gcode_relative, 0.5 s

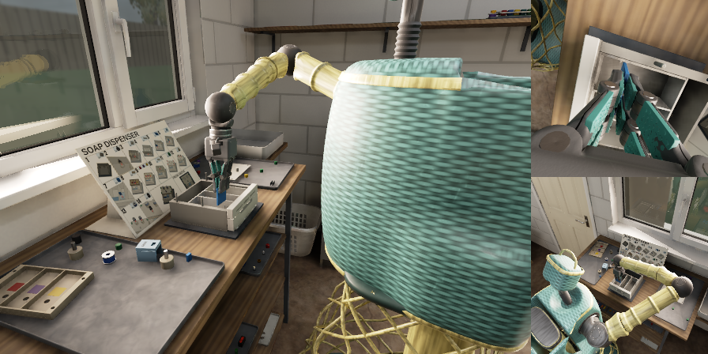R 500 79 1032, -2 10 -99, 98 20 0, 4. Base. Camera -56 735 1397, 48 -79 -37, -85 -52 -1

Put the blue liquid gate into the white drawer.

G91 G1 X0.5 Y-2.8 Z-10.8 A0.7 B0.0 C-0.1 S0.0
